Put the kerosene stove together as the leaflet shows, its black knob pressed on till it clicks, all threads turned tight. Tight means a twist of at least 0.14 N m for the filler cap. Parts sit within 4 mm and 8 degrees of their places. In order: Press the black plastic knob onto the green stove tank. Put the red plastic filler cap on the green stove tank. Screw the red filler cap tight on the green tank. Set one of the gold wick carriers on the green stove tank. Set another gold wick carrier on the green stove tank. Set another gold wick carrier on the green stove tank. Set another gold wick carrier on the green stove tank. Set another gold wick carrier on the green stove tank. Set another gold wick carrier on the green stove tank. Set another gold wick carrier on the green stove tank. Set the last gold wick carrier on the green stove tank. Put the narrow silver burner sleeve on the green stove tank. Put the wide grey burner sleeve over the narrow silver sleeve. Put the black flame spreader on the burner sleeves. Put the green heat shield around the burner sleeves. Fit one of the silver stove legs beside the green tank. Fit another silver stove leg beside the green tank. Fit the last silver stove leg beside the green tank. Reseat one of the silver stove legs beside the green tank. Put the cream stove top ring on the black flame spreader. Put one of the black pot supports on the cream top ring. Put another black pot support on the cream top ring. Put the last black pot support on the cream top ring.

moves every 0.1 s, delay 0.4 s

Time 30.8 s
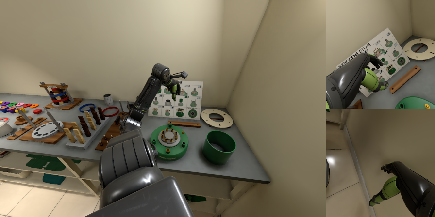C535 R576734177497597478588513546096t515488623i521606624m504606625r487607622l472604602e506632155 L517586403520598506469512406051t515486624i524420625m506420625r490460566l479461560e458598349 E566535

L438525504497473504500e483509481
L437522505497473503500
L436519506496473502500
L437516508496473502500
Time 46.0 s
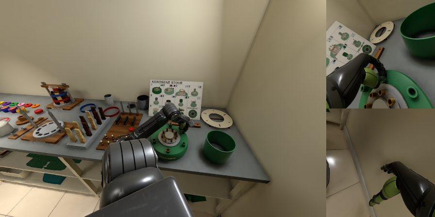C535 R577735178497597478588513546096t515488623i521606624m504606625r487607622l472604602e507633157 L530625371503600501430503429014t514469624i524442625m509438623r490457556l478459551e450616332 E566535

hold
Lt508452472i495524488m496520490l500499499
L502500500t507458478i495520491m496517492
L502498500t505465484i496517493m496513494r499499499l500499499
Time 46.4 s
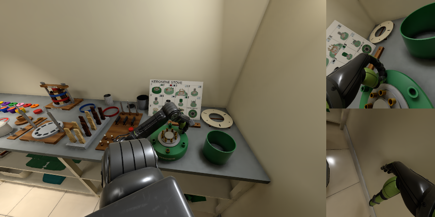C535 R576735177497597478588513546096t515488623i521606624m504606625r487607622l472604602e507632156 L530625370502600500430502429014t514469624i524442625m509438623r490457556l478459551e450615332 E566535

L501497500t505472490i500514495m497509497r499499498l500499499
L500496501501500500500t505480494i504511497m500506498
L501495501t503487496i501507498m501503499
Lt501489497i499505499m501503499r500500501l500501501
Lt500490497i499504498m500502499
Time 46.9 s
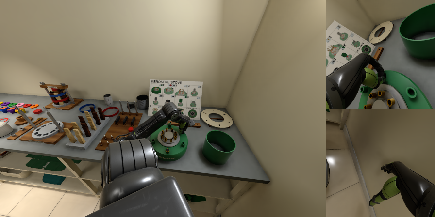C535 R576735177497597478588513546096t515488623i521606624m504606625r487607622l472604602e506632156 L530625369502600500429501429015t513469624i520441625m505438624r490456555l478458550e449615332 E566535

Lt500491498i499503499m500501500l501501501
Lt500492498r500501501l501501501
Lt500493498i499502499r500501502l501501502
Lm500501499r500501502
Lt499493498r500501502
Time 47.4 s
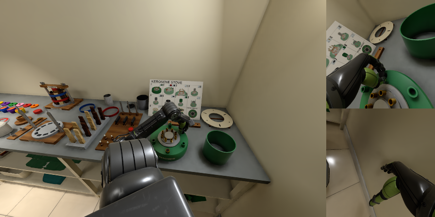C535 R576734177497597477588513546096t515488623i521606624m504606625r487607622l472604602e506632156 L530625369502600500429502429017t514471625i524442626m506437624r489456555l477458550e450615331 E566535

Lr500501502l501500501
Lt499493499i500502500l501500502
hold
Lr500500501
Lt500495498m500500501
Lt500498500i500501500m500500501
L501497500t500501500i500499500m500499500r500500499l500500499
Lt500503500i500496500m500497499
L501498499t500505499i500494499m500494499
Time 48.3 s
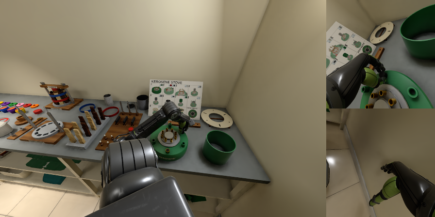C535 R576735177497597478588513546096t515488623i521606624m504606625r487607622l472604602e506632156 L530624370502600501429502429018t514472625i524441626m506437624r490458559l479459554e450615332 E566535

Lt501514499i500481499m500483500r500500502l500500502
L500497499t501515500i500480500m500484501
L500489500t501510500m500490501l501502503
L500480502r500500502l501502503
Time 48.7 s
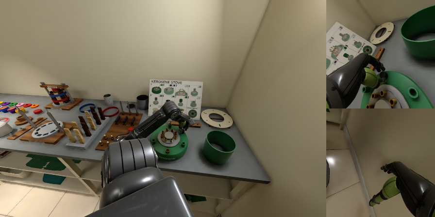C535 R576735177497597478588513546096t515488623i521606624m504606625r487607622l472604602e506632156 L530623370503600501429502429023t514474625i524439626m506434624r490458559l478459553e450614332 E566535

L498479509500501500500m500499500r500500502l501501503
L495482517500503500500r500500502
L492481525500504501500r500500502l500500502
L490479529500504501500
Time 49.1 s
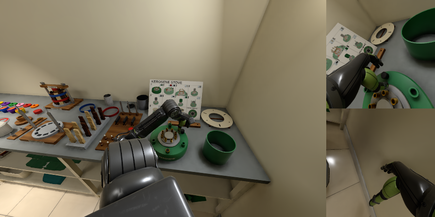C535 R576735177497597478588513546096t515488623i521606624m504606625r487607622l472604602e506632156 L530620370502600501429502429055t515488625i524419625m506418625r490458561l478460556e450614333 E566535

L491482526500503501500r500500501
L494486520501503500500r500501501
L497492510
Lr500501501
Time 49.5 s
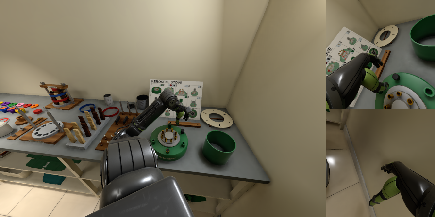C535 R576735177497597478588513546096t515488623i521606624m504606625r487607622l472604602e506632156 L527612379502600501426502432056t515489624i524418625m506418625r490459564l479461559e451609339 E566535

L501499499
hold
B499500501
B492501509
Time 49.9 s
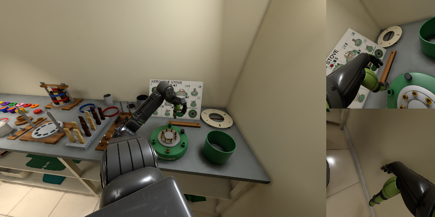C535 R576735177497597477588513546096t515488623i521606624m504606625r487607622l472604602e506632156 L524607386502600501424502435056t515489624i524418625m506418625r490459565l478461560e452604342 E566535

B479502523
L497498498500500500500 B465503538
B455504548
B450504554
B451504553
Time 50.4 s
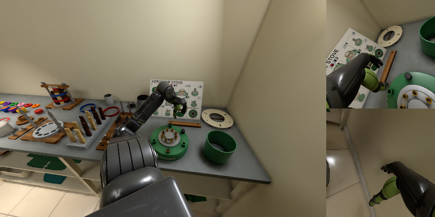C535 R575735177497597477588513546096t515488623i521606624m504606625r487607622l472604602e505632155 L524607386501600501424502435056t515489624i524418625m506418625r490460566l478461560e451604342 E566535

B458503545
B469503534
B484501519
hold
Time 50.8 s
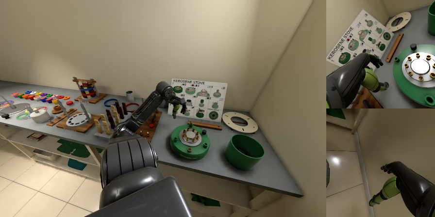C535 R576734177498597477588513546096t515488623i521606624m504606625r487607622l472604602e506632155 L524607386501600501424502435056t515489624i524418625m506418625r490460566l478461560e452604342 E566535

hold
hold
hold
hold
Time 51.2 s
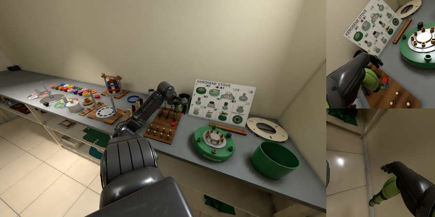C535 R578734178498597478588512546096t515488623i521606624m504606625r487607622l472604602e509633157 L526607386502600502424502435056t515489624i524418625m506418625r490460566l478461560e455604344 E566535

hold
hold
hold
hold
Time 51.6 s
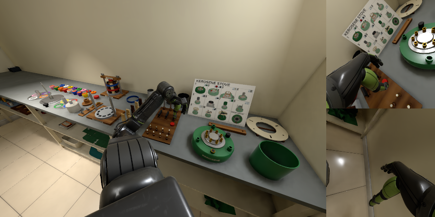C535 R575735177497597477588513546096t515488623i521606624m504606625r487607622l472604602e505632155 L524607386501600501424501435056t515489624i524418625m506418625r490460566l478461560e451604342 E566535

L498511507500501500500
L494523515500502501500
L492532521500503501500
L492534523501503501500
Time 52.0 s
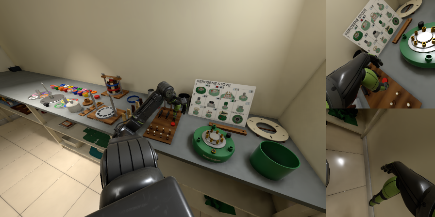C535 R576735177498597478588513546096t515488623i521606624m504606625r487607622l472604602e507632156 L525607386501600501424502435056t515489624i524418625m506418625r490460566l478461560e452604343 E566535

L492532521501502501500
L494526517501502500500
L496520513501502500500
L497516510
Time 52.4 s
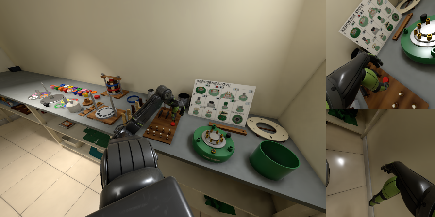C535 R576735177497597477588513546096t515488623i521606624m504606625r487607622l472604602e506632156 L522616392500600501422501437056t515489624i524418625m506418625r490460566l478461560e451607340 E566535

L498515506
L499514502500501500500
L500509500
L501504499
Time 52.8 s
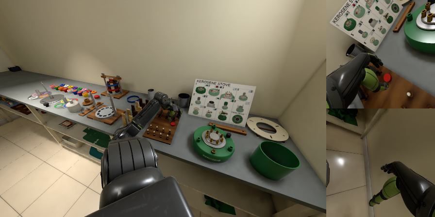C535 R576735177497597478588513546096t515488623i521606624m504606625r487607622l472604602e506632156 L519628400500600502420501440056t515489624i524418625m506418625r490460566l478461560e451609337 E566535

hold
hold
hold
hold
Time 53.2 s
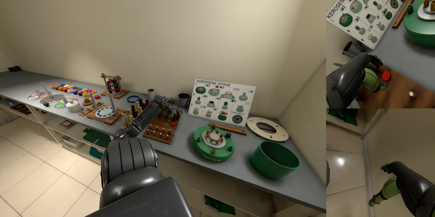C535 R576735177497597478588513546096t515488623i521606624m504606625r487607622l472604602e506632156 L518634402500600502420501440056t515489624i524418625m506418625r490460566l478461560e451611336 E566535

L501499500
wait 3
L498503497t500495500i500505500m500505500
L496508495499499500500
L497511496t500495500
L500511499t500496500i499502500r500500499l501500499
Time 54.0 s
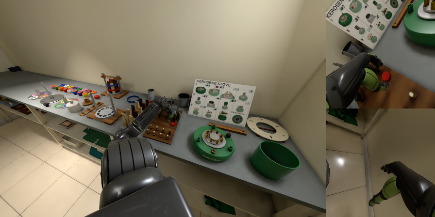C535 R576735177497597477588513546096t515488623i521606624m504606625r487607622l472604602e506632156 L518635402500600502420501440056t515489624i524418625m506418625r490460566l478461560e451611336 E566535

L501507499t500501500i500501500r500500501l501500500
Lt500497500i500503500m500502500r500500499l500500499
Lt500500499i500500499m500501500r500500501l500500501
Lt500499500i500499500
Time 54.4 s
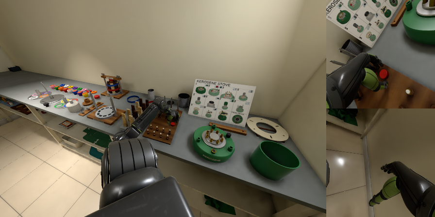C535 R576735177497597478588513546096t515488623i521606624m504606625r487607622l472604602e506632156 L517638401500600501420500440047t515484625i524423625m506422625r490460566l478461560e450612334 E566535

Lt500496500i500505500m500505500
Li500504500
Lt500495500i500505500m500505500
Lt500496500i500505500m500505500
Lt500496500m500505500
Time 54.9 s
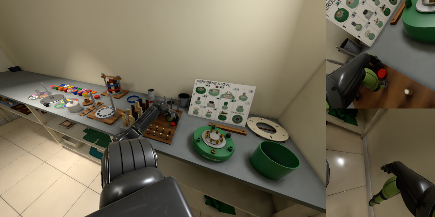C535 R576735177497597478588513546096t515488623i521606624m504606625r487607622l472604602e506632156 L517640401500600501420500440043t515482624i524424625m506424625r490460566l479461560e450613334 E566535

Lt500496500i500505500m500505500
Lt500496500i500505500m500505500
Lt500501500i500505500m500499500
Lt500495499i500501500m500502499l500500499
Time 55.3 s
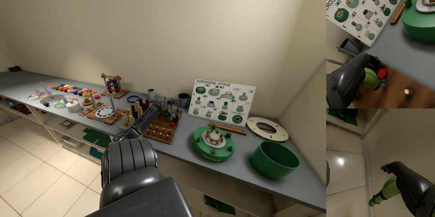C535 R576735177497597478588513546096t515488623i521606624m504606625r487607622l472604602e506632156 L517640401500600501420500440033t515477624i524430625m506430625r490460566l479461560e450613334 E566535

Lt501486497i499504499m500506498r500500497l500500498
Lt502482495i499505498m500508497l501500497
Lt501484496i499507498r500500497
Lt501484496i499508498m499509497r500500497l501499497
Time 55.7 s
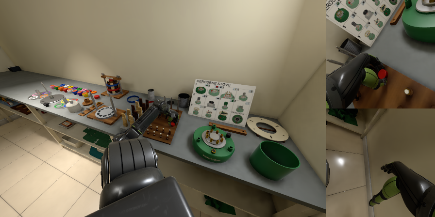C535 R576735177497597478588513546096t515488623i521606624m504606625r487607622l472604602e506632156 L517640401500600501420500440028t515476625i524435626m506433626r490460566l479461560e450613334 E566535

Lr500500497
Lt501484496i498509498r500500497l500500498
Lt501483496m500509497r500500497l500500498
Ll500500498
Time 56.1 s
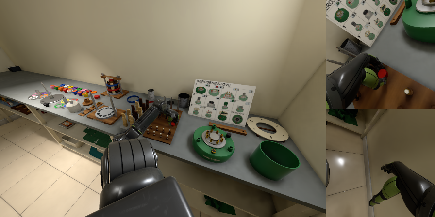C535 R576735177497597478588513546096t515488623i521606624m504606625r487607622l472604602e506632156 L517640401500600501420500440025t515474624i524434626m507433625r490460564l479461558e450613334 E566535

L501497500t501482495i499509497m500509497r500499497l500499498
L501488499l500499498
L503479496500501500500
L507475490498503501500
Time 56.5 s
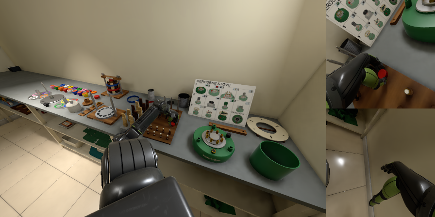C535 R576735177497597478588513546096t515488623i521606624m504606625r487607622l472604602e506632156 L517640401500600501420500440025t515474624i524435626m506434625r490460560l479460555e450613334 E566535

L512473483497505503500r499499499l500499499
L518467474495507504500
L523461468494509504500t501480494r500499499
L527457465493509504500t502478493i498510497m500511496r500498499
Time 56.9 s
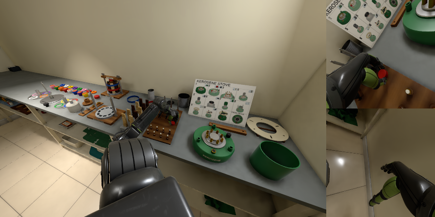C535 R576735177497597477588513546096t515488623i521606624m504606625r487607622l472604602e506632156 L518635400500600501420500440025t515474624i524435625m506434625r490459557l478459552e450612335 E566535

L529456464492509504500
L533454464491509504500
L534456466490508504500
L531464472490505503500e517454524
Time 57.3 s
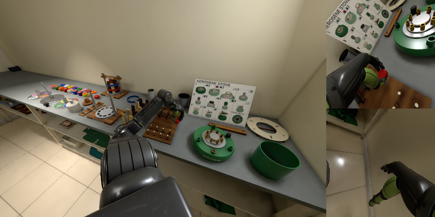C535 R576735177497597477588513546096t515488623i521606624m504606625r487607622l472604602e506632156 L524622390495600495414493449024t515474624i524435625m506434625r490458556l478458551e452605342 E566535

L527472479491503501500e515462517
L525476483492501501500
L529476484490500500500
L538476483487498500500
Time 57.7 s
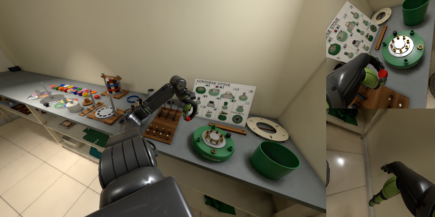C535 R576735177497597477588513546096t515488623i521606624m504606625r487607622l472604602e506632156 L537603374486598483410481462024t515473624i524435625m506434625r490457556l478458551e460589354 E566535

L543476483487496500500e549495503
L543478485488493499500e538487502
L536480485491490499500e527486501
L526483477497489501500e519486501
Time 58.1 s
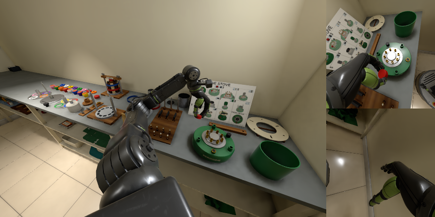C535 R576734177498597477588513546096t515488623i521606624m504606625r487607622l472604602e506632156 L549592366483594470409474467024t515473624i524435625m506434625r490457556l478458551e472579360 E566535

L517486469503490502500e513486501
L509493465508489503500e506489501
L504504465511488503500
L499518468513487502500
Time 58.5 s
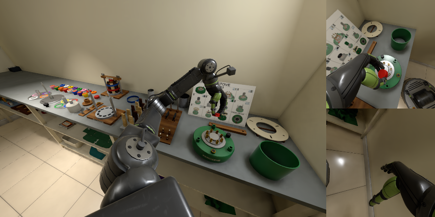C535 R575735177497597477588513546096t515488623i521606624m504606625r487607622l472604602e506632156 L566583358487587453413467463024t515473624i524435625m506434625r490457556l478458551e490576360 E566535

L494530472515486501500
L490542479517485500500
L488548484518485499500
L487547489517487498500
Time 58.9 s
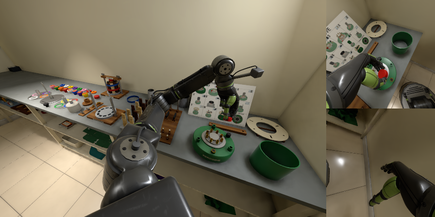C535 R576735177497597477588513546096t515488623i521606624m504606625r487607622l472604602e506632156 L571581345491591460422468446024t515473624i524435625m506434625r490457556l478458551e494571361 E566535

L489543493515490499500
L492536497511493499500
L495531498507495499500
L497525499
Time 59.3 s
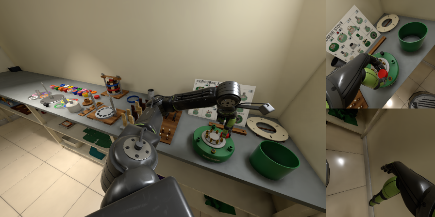C535 R576735177497597478588513546096t515488623i521606624m504606625r487607622l472604602e506632156 L568599336497598483436485425024t515473624i524435625m506434625r490457556l478458551e491577360 E566535

L499519499
L500510500501500501500
L500504500
L501500500500500500500
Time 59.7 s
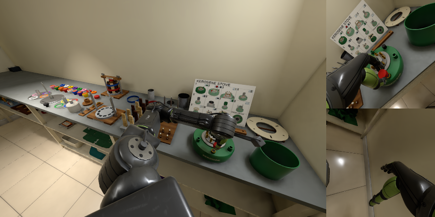C535 R576735177497597478588513546096t515488623i521606624m504606625r487607622l472604602e506632156 L564615335501600499445500416024t515473624i524435625m506434625r490457556l478458551e490584359 E566535

hold
hold
hold
hold
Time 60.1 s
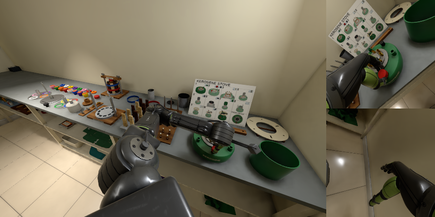C535 R576734177497597478588513546096t515488623i521606624m504606625r487607622l472604602e506632156 L563621335500600501445501416024t515473624i524435625m506434625r490457556l478458551e489586358 E566535

L499499499
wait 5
L500502502
L501505504
L502507504499500500500t501479494
L501508503
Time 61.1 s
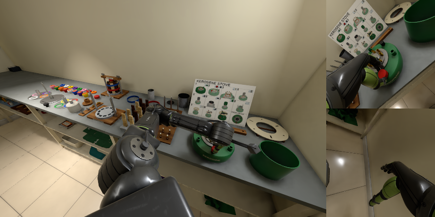C535 R576735177497597478588513546096t515488623i521606624m504606625r487607622l472604602e506632156 L563621335500600500445500416024t515473624i524435625m506434625r490457556l478458551e489586358 E566535

L501506501
L500503500
hold
hold
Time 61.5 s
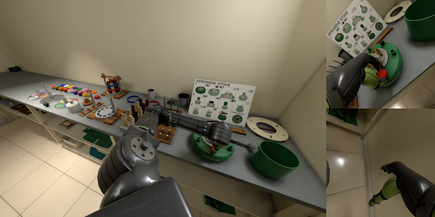C535 R576735177497597478588513546096t515488623i521606624m504606625r487607622l472604602e506632156 L564624336500600499445500416024t515474624i524435625m506434625r490457556l478458551e488586358 E566535

L500499499
hold
L500499499500502500500
L500499499500511500500
L500499499500521499500t501480494
L500499499500533499500e467477507
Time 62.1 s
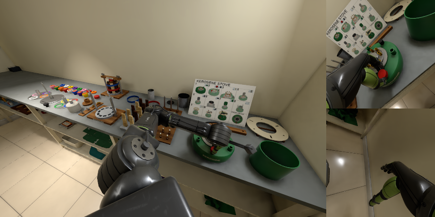C535 R576735177497597478588513546096t515488623i521606624m504606625r487607622l472604602e506632156 L564625336500600499445500416024t515474624i524435625m506434625r490457556l478458551e487587358 E566535

L501499499500542500500
L501500499500546500500
L501500498500546500500
L501499498500543499500
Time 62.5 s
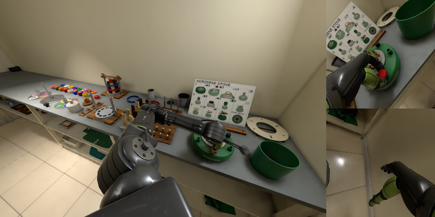C535 R576735177497597478588513546096t515488623i521606624m504606625r487607622l472604602e506632156 L564626336501600499428500431024t515474624i524435625m506434625r490457556l478458551e482584359 E566535

L501499498500540499500
L501499498500540499500t501481494i499508497m500510496
L501499497500539499500
L501499497500540499500i499508498
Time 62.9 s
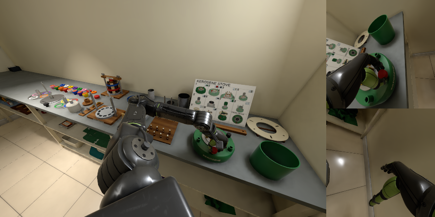C535 R576735177497597477588513546096t515488623i521606624m504606625r487607622l472604602e506632156 L564626336499600499400499491024t515474624i524436625m506434625r490457556l478458551e470574361 E566535

L501499497500543499500t502480495i499507498m500509497
L500498496500546499500
L500498496500547500500
L500499496500548500500e542511497
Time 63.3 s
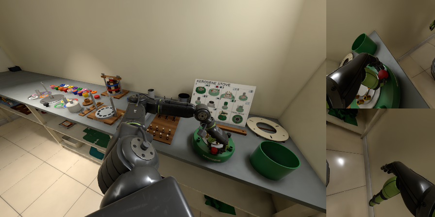C535 R576734177497597477588513546096t515488623i521606624m504606625r487607622l472604602e506632156 L564626336501600500412501547025t514475624i524436625m506435625r490457556l478458551e469573361 E566535

L500498496500547500500
L500498496500544500500
L500498496500535500500
L499498496501524500500
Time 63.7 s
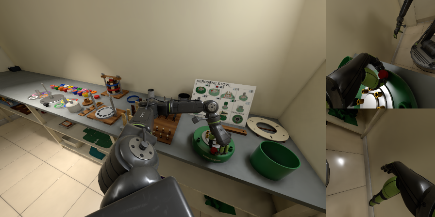C535 R576734177497597477588513546096t515488623i521606624m504606625r487607622l472604602e506632155 L564626336501600499453501588025t515476625i524437625m506436625r490457556l478458551e481579360 E566535

L499498496501512501500t498479494m499506497
hold
hold
Lt498486497i499504499m500504499
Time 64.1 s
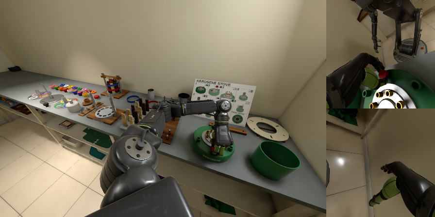C535 R576734177497597477588513546096t515488623i521606624m504606625r487607622l472604602e506632155 L563626336501600498516501599025t517476625i524437625m507436625r490457556l478458551e497581358 E566535

Lt500497500i500501500m500501500
Lt500502500i500498500m500499500
Lt500503500i500496500m500496500
Lt500505499i500492500m500491500r500501501l500500501
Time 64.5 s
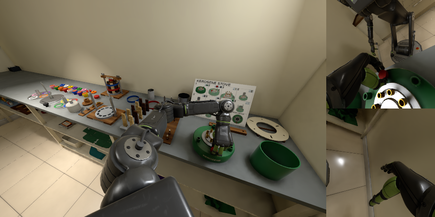C535 R576734177497597477588513546096t515488623i521606624m504606625r487607622l472604602e506632155 L563626336501600499522501597025t516476625i524437625m506436625r490457556l478458551e499582357 E566535

Lt498507499i500490500m500489500r500502504l500501504
Li500492500l500501503
Lt498501500r500502506l501502505
Lt499498500i500498500m501498500r500500504l500500503
Lr500500504l500500503
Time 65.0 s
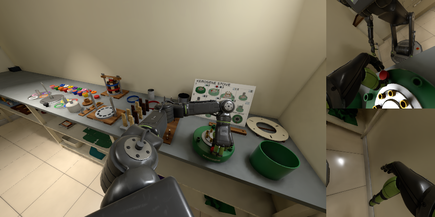C535 R576734177497597477588513546096t515488623i521606624m504606625r487607622l472604602e506632156 L563626336501600499523501597035t517481625i524432625m506432625r490457556l478458551e500582357 E566535

L500499499500496500500t500498500r500500502l500500502
L500499499500486500500r500500502
L499499500500474500500r500500502
L498499501500462500500l501500501e463492508
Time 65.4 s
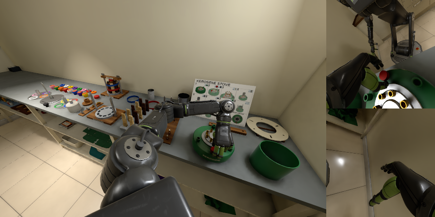C535 R576734177497597477588513546096t515488623i521606624m504606625r487607622l472604602e506632156 L563626336500600499523501597046t515485624i524424625m506424625r490459562l478460556e500582357 E566535

L499499501500453500500r500501501
L499499501500450500500
L499499501500451500500l500501501
L500498500500453500500
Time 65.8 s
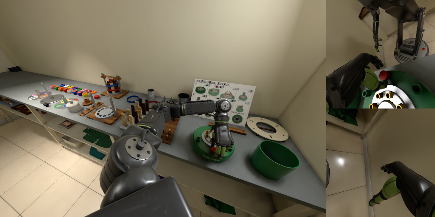C535 R576735177497597478588513546096t515488623i521606624m504606625r487607622l472604602e505632156 L563626336500600499508501600045t515483624i524424625m507423625r490459565l478460558e494582359 E566535

L501499500499456500500
L501499499499459500500
L501499499500461500500
L500500499500462500500
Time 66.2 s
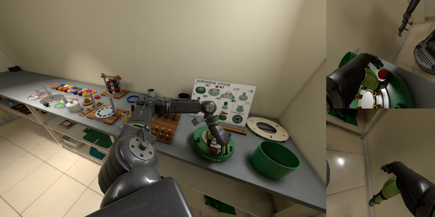C535 R576734177497597477588513546096t515488623i521606624m504606625r487607622l472604602e506632156 L563626336500600500435500576045t515483624i524424625m507423625r490460566l479460559e476576361 E566535

L500500499500460500500
L501499499500458500500
L502499500500455500500
L502499500500452500500
